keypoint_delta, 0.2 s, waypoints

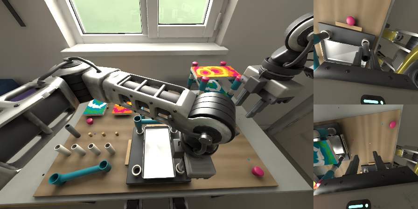R 288 251 234, 0 100 0, 14 0 -99, 42. L 81 335 99, 0 100 0, 3 0 -100, 20. Base. Head -2 45. Camera 460, 0 71 71, 100 0 0

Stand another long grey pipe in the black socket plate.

R500500500 L499505500499500520501500480 B500500500
